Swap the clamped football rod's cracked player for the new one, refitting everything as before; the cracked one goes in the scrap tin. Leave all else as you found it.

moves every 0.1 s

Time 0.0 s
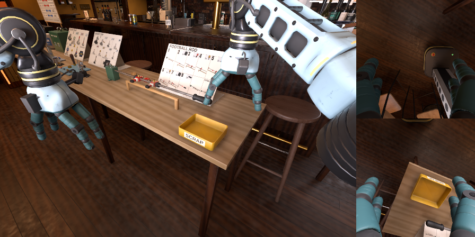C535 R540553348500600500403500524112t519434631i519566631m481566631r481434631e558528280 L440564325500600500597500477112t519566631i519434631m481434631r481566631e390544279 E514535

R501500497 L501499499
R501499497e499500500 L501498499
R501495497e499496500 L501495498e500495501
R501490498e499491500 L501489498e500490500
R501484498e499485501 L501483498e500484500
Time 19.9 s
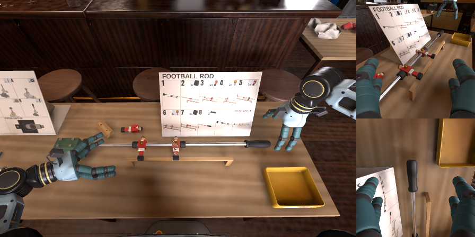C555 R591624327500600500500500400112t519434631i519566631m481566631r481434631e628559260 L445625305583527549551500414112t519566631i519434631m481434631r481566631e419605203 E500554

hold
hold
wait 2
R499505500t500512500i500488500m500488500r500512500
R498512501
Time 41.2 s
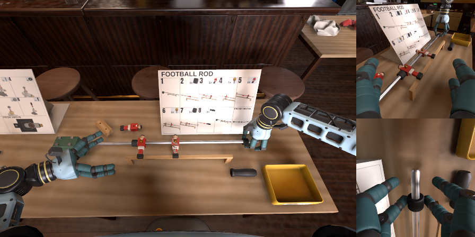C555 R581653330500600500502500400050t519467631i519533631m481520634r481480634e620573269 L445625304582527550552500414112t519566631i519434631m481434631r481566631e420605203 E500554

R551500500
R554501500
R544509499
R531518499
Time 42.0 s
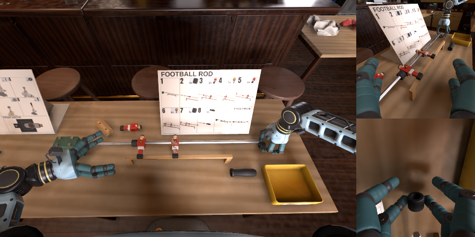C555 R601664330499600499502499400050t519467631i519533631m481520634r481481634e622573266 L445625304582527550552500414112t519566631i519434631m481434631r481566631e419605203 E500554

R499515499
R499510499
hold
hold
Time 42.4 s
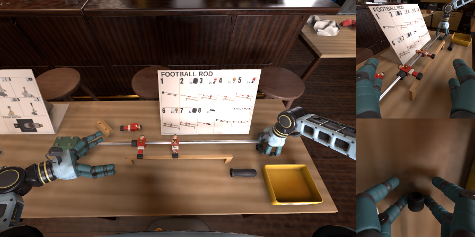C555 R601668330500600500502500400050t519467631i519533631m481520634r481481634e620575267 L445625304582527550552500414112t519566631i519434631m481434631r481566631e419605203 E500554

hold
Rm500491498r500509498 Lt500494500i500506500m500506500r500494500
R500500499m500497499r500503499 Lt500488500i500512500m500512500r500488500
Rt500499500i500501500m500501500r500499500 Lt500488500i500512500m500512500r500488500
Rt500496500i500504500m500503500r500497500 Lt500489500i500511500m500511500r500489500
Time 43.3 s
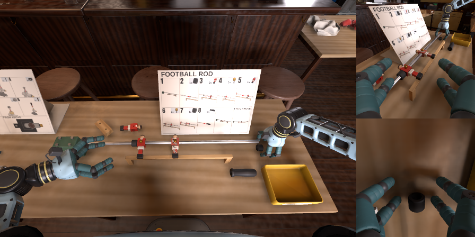C555 R601669330500600500502500400064t519460631i519540631m481536632r481464632e620575267 L445625304582527550552500414069t519542631i519456631m481456631r481544631e419605203 E500554

Ri500497500m500503498r500496498 Lt500489500i500511500m500511500r500489500
Rr500500499 Lt500489500i500511500m500511500r500489500
Lt500488500i500512500m500512500r500488500
Lt500488500i500512500m500512500r500488500
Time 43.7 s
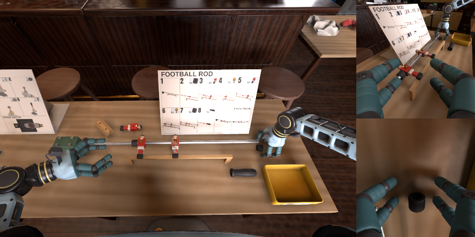C555 R601668330500600500502500400058t519463631i519537631m481537631r481463631e620575267 L445625304582527550552500414043t519528632i519469632m481469632r481531632e419605203 E500554

Lt500489500i500512500m500512500r500488500
Lt500494500i500506500m500506500r500494500
Lt500496499i500506499m500506499r500494499
Lt500497499i500504499m500504499r500496499
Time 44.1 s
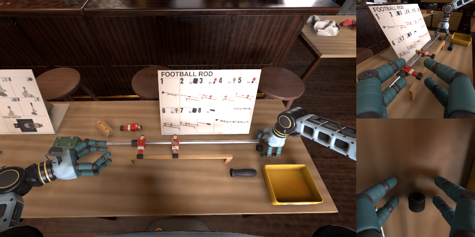C555 R601668330500600500502500400058t519463631i519537631m481537631r481463631e620575267 L445625304582527550552500414026t519520631i519478631m481478631r481522631e419605203 E500554

R499498499 L501500499t500493498i500510497m500510497r500490497
R499492499 L507502502t500498499i500503499m500503499r500497499
R500483499 L515504506t500496499i500508498m500508498r500492498
R500467499 L530508512t500504501i500498501m500498501r500502501
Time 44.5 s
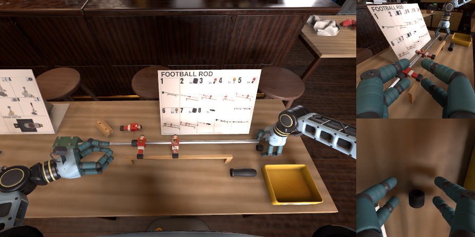C555 R601665330500600500502500400058t519463631i519537631m481537631r481463631e621574266 L448626306582527550552500414015t519515630i519484630m481484630r481516630e420606204 E500554

R499453499500501500500 L544511518
R495445498500503500500 L555514522500499500500
R489444497499507500500 L561515524
R476457494499517500500 L563516525
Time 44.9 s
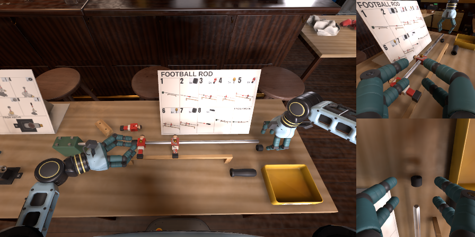C555 R598648330500600501497501400058t519463631i519537631m481537631r481463631e625568263 L466630314582527550552500415022t519519631i519481631m481481631r481518631e424610209 E500554

R462472492499526500500 L564516526
R451485490499534500500 L564516526
R446492489499537501500 L563515525500499501500
R444495488499539501500e490508516 L557513522
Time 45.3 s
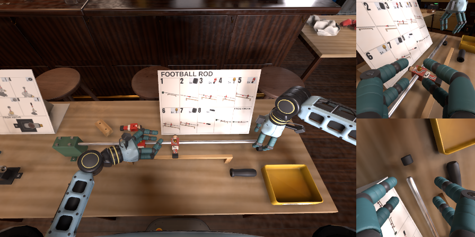C555 R583643327501600500460501408058t519463631i519537631m481537631r481463631e624568264 L487636323582527550552500415022t519519631i519481631m481481631r481519631e432616218 E500554

R444497488500539501500 L549511519
R444497488500539500500 L537508514
R444497488500539500500 L526505510
R443497488500539500500 L516503506
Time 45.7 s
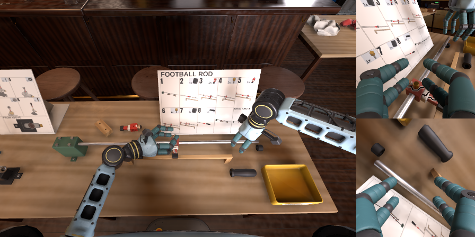C555 R565642323501600500424501435058t519463631i519537631m481537631r481463631e619572270 L499639328582527551553500415022t519519631i519481631m481481631r481519631e439618224 E500554

R443496488500539501500 L510502503
R444496488500539501500 L505501501
R447497489500537501500
R455497491500532501500
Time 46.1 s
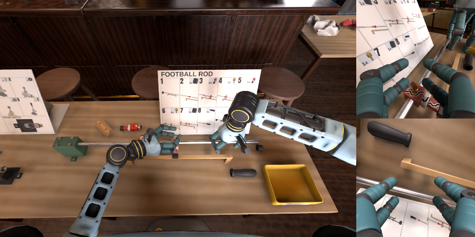C555 R547641320501600500404501473058t519463631i519537631m481537631r481463631e611578277 L501639328582527551553500415022t519519631i519481631m481481631r481519631e440618225 E500554

R464498492500526500500
R474498494500519500500 L500500499
R482499496500513500500
R488499497500508501500
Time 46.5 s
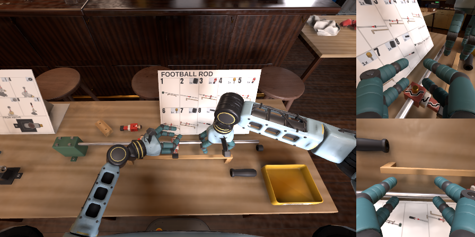C555 R538641318501600500400501495058t519463631i519537631m481537631r481463631e605582281 L501639328582527551553500415022t519519631i519481631m481481631r481519631e440618225 E500554

R492499498500505501500
R495499498
hold
hold
hold
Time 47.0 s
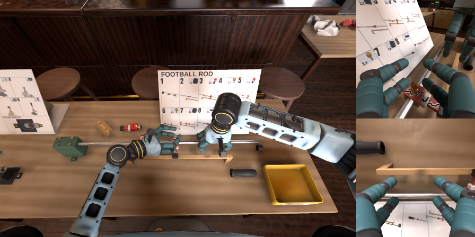C555 R536640318500600500400500498058t519463631i519537631m481537631r481463631e604583282 L501639328582527551553500415022t519519631i519481631m481481631r481519631e440618225 E500554

L499504500e504501500
Re500497502 L499510500
L499513500500500499500
L500514499
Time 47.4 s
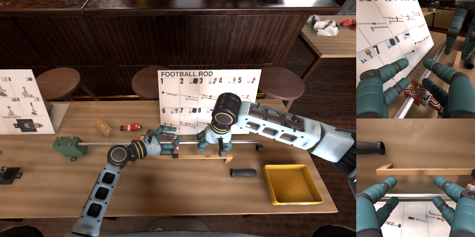C555 R536640318500600500400500498058t519463631i519537631m481537631r481463631e604582282 L501642329582527551553500415022t519519631i519481631m481481631r481519631e442619226 E500554

L500511499
L500508499
L499505499
hold
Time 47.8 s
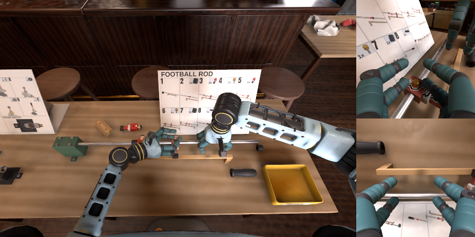C555 R536640318500600500400500498058t519463631i519537631m481537631r481463631e604582282 L501645329582527551553500415022t519519631i519481631m481481631r481519631e442619226 E500554

hold
hold
Lt500496500i500504500m500504500r500496500
hold
Lt500496500
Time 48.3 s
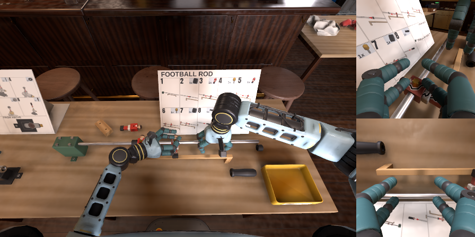C555 R536640318500600500400500498058t519463631i519537631m481537631r481463631e604582283 L501645329582526551553499415016t519516631i519484631m481483631r481518631e442619226 E500554

Lt500496500i500504500m500505500r500495500
Lt500496500i500504500m500505500r500494499
Lt500496500m500505500
Lt500496500i500504500m500505500r500493499
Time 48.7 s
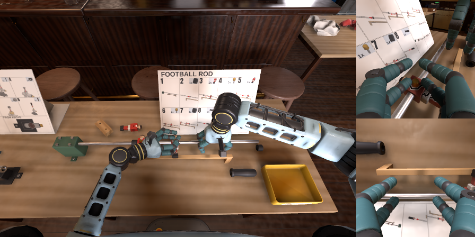C555 R536640318500600500400500498058t519463631i519537631m481537631r481463631e604582283 L501645329582527551553499415008t519512631i519488631m481486631r481517632e442619226 E500554

Lt500496500i500504500m500506499
Lt500496500i500504500m500501499
Lt500495500i500504500m500501499r500492499
Lt500495500i500504500r500492499
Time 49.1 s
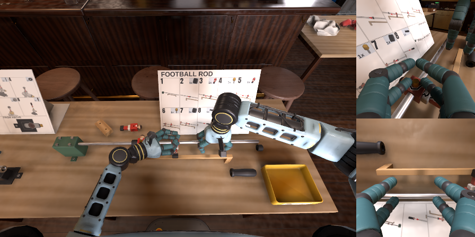C555 R536640318500600500400500498058t519463631i519537631m481537631r481463631e604582283 L501645329582526551553499415000t519507631i519492631m481486631r481516632e442619226 E500554

Li500504500r500492498
Lt500498500i500504500r500491499
Lr500491499
Lr500491498
Lt500497499i500504498m500503499r500492497
L499500499t500492496i500512494m500512496r500485493
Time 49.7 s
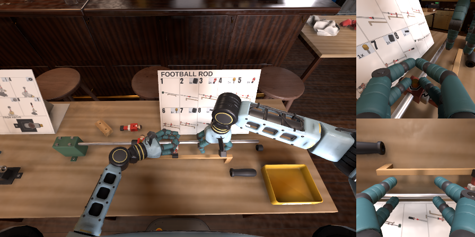C555 R536640318500600500400500498058t519463631i519537631m481537631r481463631e604582283 L501645329582526551553499415000t519506632i519493632m481485631r481513634e442619227 E500554

L499498499t500486493i500520489m500521491r500476488
L499495499t500482490i500526484m500526486r500471483
L499493499
L499491499501500500500
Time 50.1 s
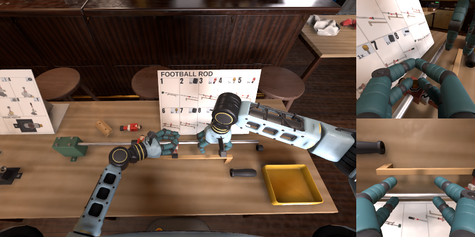C555 R536640318500600500400500498058t519463631i519537631m481537631r481463631e604582282 L501644328582527551553499415000t519504631i519494631m481489631r481511632e442619226 E500554

L498489498
L498490498
hold
L499498499
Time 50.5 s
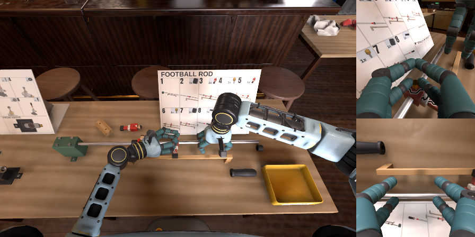C555 R536640318500600500400500498058t519463631i519537631m481537631r481463631e604582282 L501642328582526551553500415000t519504631i519494631m481489631r481510632e441619225 E500554

hold
hold
hold
L499494499t500485492i500523486m500521489r500475486
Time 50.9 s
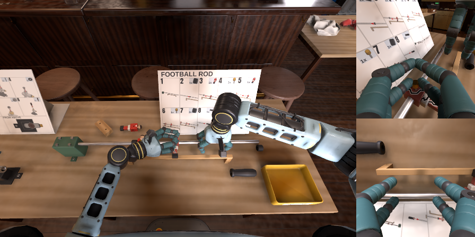C555 R536640318500600500400500498058t519463631i519537631m481537631r481463631e604582282 L501642329582526551553500415000t519504631i519494631m481489631r481510632e441619226 E500554

R499500499 L499488499t500487493i500520489m500518491r500478488
R493500499 L498479498t500489494i500518490m500516492r500480490
R484500499 L495474497t500490495i500516492m500514494r500482491
R468500498 L483475491t500491495i500515492m500513494r500484492
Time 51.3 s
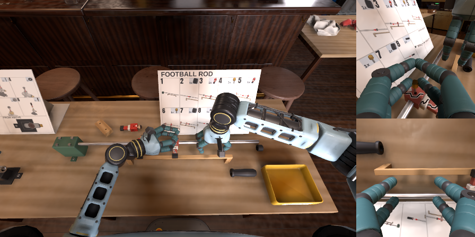C555 R535641318500600500400500498058t519463631i519537631m481537631r481463631e603582283 L501636328582527551553500415000t519504631i519494631m481488631r481510632e440618225 E500554

R454501498 L468481485t500491496i500514493m500513495r500485493
R442501498 L453488479t500492496i500513494m500512495
R438501498 L444492475m500512495r500486494
R443500498 L440493473i500512494m500511495e474487472
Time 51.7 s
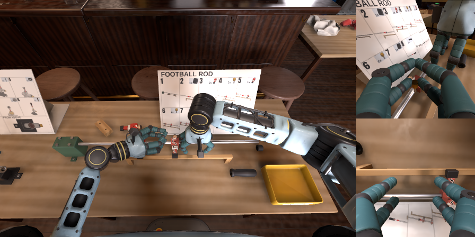C555 R518641318500600500400500498058t519463631i519537631m481537631r481463631e589586290 L488631323582527551553500415000t519505631i519494631m481487631r481510632e433616218 E500554

R452500498 L438494472r500487494e477486472
R465500498 L439494472
R476500498 L439494472t500492497m500511496
R485500499 L439494472
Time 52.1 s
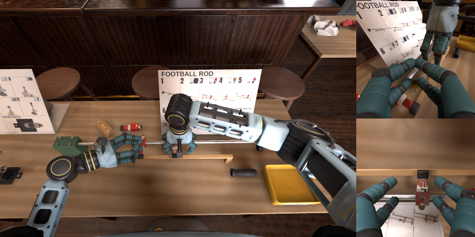C555 R506641317501600500400501498058t519463631i519537631m481537631r481463631e577587293 L470629315582527551553500415000t519505631i519494631m481487631r481510632e426611209 E500554

R490500499 L441494473
L448495476i500512495
L456496480
L468497485
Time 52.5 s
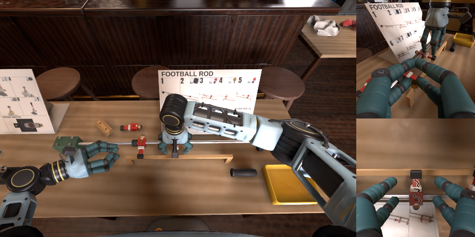C555 R502641318500600500400500498058t519463631i519537631m481537631r481463631e575587294 L449627306582526551553500415000t519505631i519493632m481487631r481510631e421606203 E500554

L477498489
L485499493t500493496i500512494
L490499495
hold
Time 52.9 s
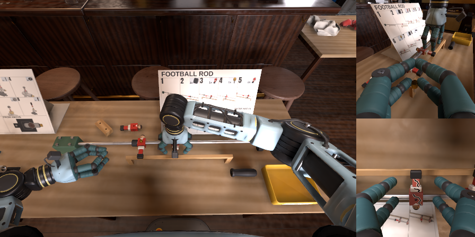C555 R502641318500600500400500498058t519463631i519537631m481537631r481463631e575588294 L443627303582526551553500415000t519505631i519494631m481487631r481510631e420604202 E500554

Lr500488495
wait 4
L502499499
hold
hold
L502499498
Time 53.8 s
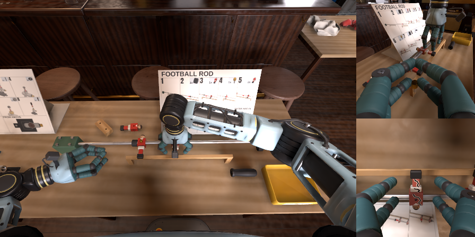C555 R502641318500600500400500498058t519463631i519537631m481537631r481463631e575588294 L442627303582526551553500415000t519505631i519494631m481487631r481510631e420604202 E500554

hold
hold
hold
R501505499t500502500i500496500m500496500r500504500
R501512499t500510499i500485498m500485499r500515498
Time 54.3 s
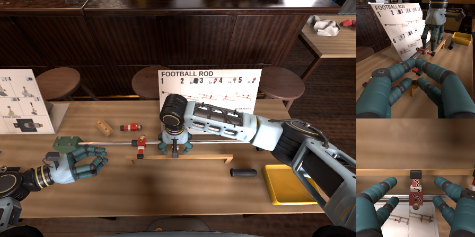C555 R502642318500600500400500498057t519464631i519537631m481537631r481463631e575588294 L442627303582526551553500415000t519505631i519494631m481487631r481510631e420604201 E500554

R501519499t500504500i500495500m500495500r500505500
R501523499t500512498i500483497m500483497r500517497
R501521499t500497501i500504501m500504501r500495501
R501518498m500505501
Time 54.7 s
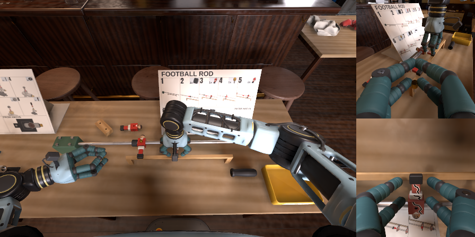C555 R502649318500600500400500498035t519473630i519524630m481524630r481476630e574590292 L442627303582526551553500415000t519505631i519494631m481487631r481510631e420604201 E500554

R501513499t500494501i500509501r500491501
R501508499
R501504499
hold
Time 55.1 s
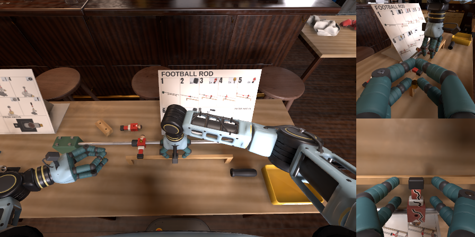C555 R502652317500600500400500498049t519467631i519533631m481532631r481467631e574591291 L442627303582526551553500415000t519505631i519494631m481487631r481510631e420604201 E500554

hold
R501500499
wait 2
Rt500505500i500495500m500495500r500505500
hold
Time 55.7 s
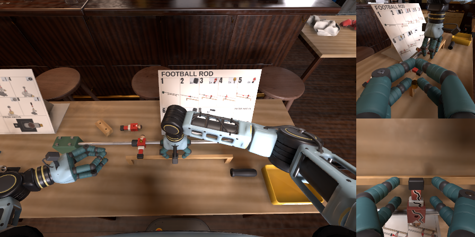C555 R502652317500600500400500498046t519469631i519531631m481531631r481468631e574591291 L442627303582526551553500415000t519505631i519494631m481487631r481510631e420604201 E500554

Rt500505500i500495500m500495500
Rt500505500i500495500m500495500r500505500
Rt500505500i500495500m500495500r500505500
Rt500505500i500495500m500494500r500505500
